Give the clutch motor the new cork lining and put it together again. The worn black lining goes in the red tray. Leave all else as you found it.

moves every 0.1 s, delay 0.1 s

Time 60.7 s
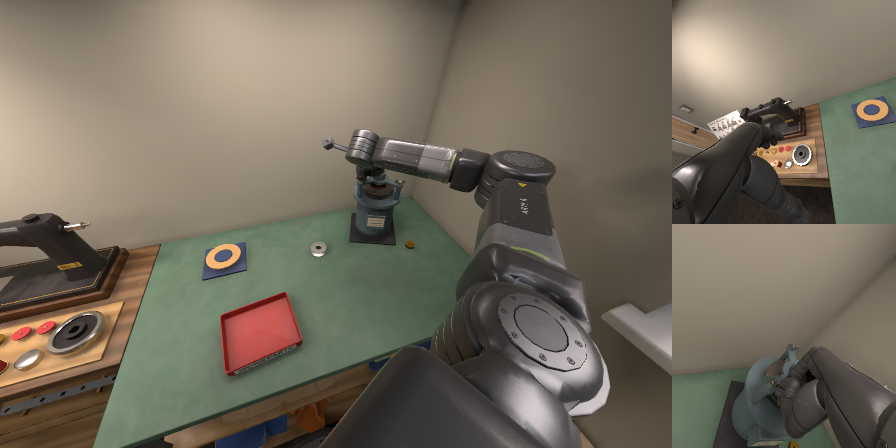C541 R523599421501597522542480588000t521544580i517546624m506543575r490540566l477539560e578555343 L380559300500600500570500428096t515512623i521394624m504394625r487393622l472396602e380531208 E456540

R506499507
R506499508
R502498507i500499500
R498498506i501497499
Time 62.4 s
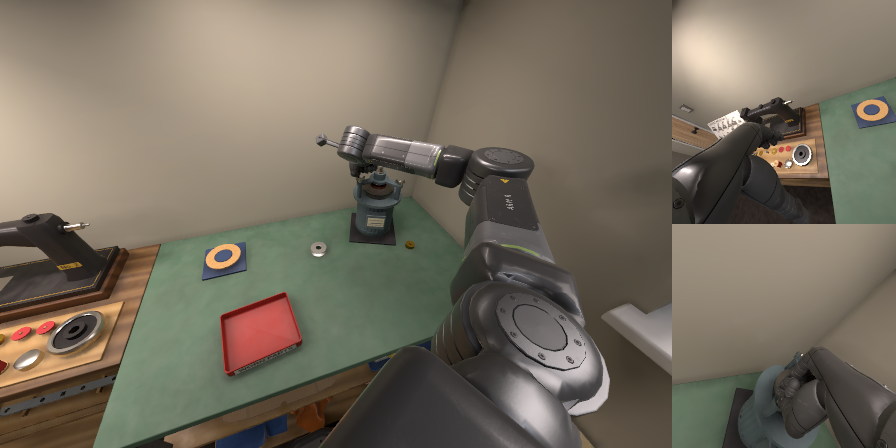C541 R518599427501598522542480588000t521544580i517547624m506543575r490540566l477539560e571555346 L380559300500600500570500428096t515512623i521394624m504394625r487393622l472396602e380531207 E456540

R504497503
R503489502e500495501
R502480501501501500500e499493501
R504475503501503500500e496493500
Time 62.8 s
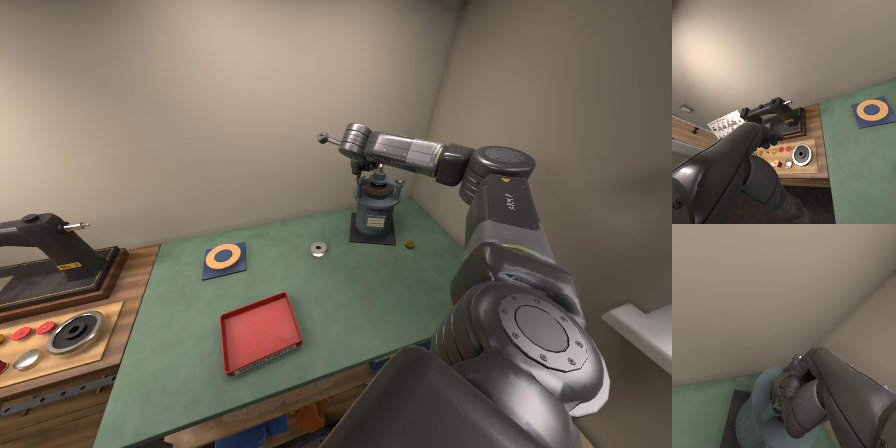C541 R519597428501597522542480588000t521544580i517547624m506543575r490540566l477539560e572554346 L380559300500600500570500428096t515512623i521394624m504394625r487393622l472396602e380531207 E456540

R508476509500505500500e493495503
R516482521500508500500e487496506
R524490532500511499500e481497508
R530498541500513500500e474497510
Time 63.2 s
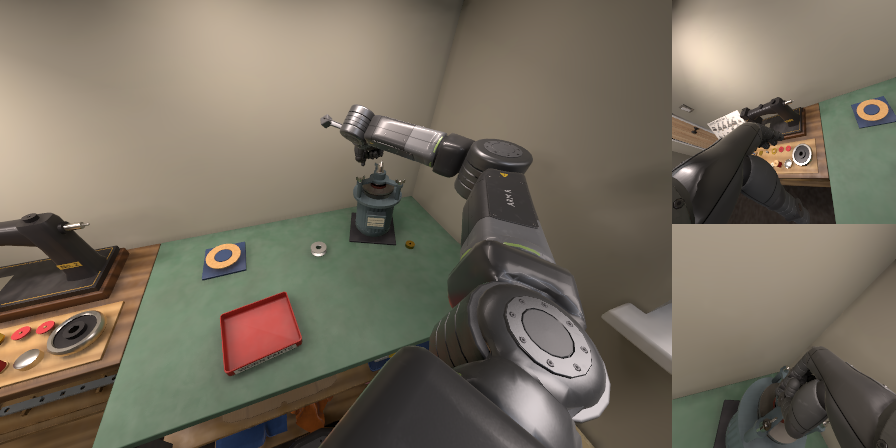C541 R524589434502597522550479584000t521544580i517547624m506543575r490540566l477539560e569552347 L380558300500600500570500428096t515512623i521394624m504394625r487393622l472396602e380531208 E456540

R531505543500513500500
R529509539501512500500
R524512531501510499500
R515513519501507499500
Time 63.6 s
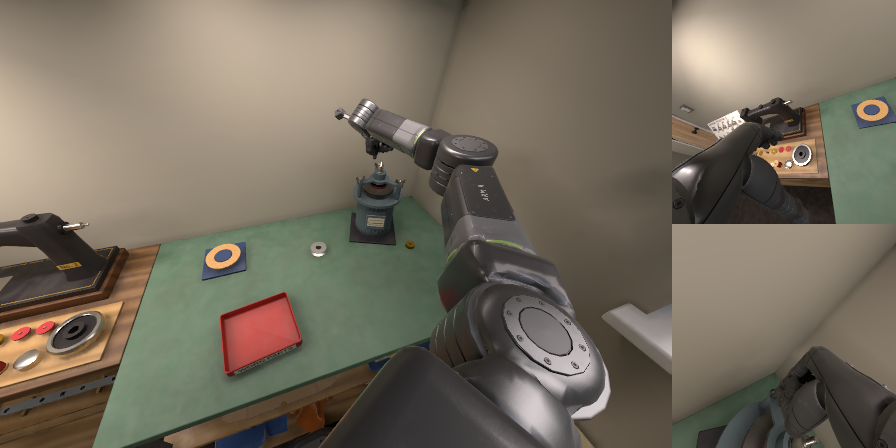C541 R536592450506598521563480575000t521544580i517547624m506543575r490540566l477539560e557551351 L380559300500600500570500428096t515512623i521394624m504394625r487393622l472396602e380531207 E456540

R508514509501504500500
R503515502501502500500
R501514499
R496509495
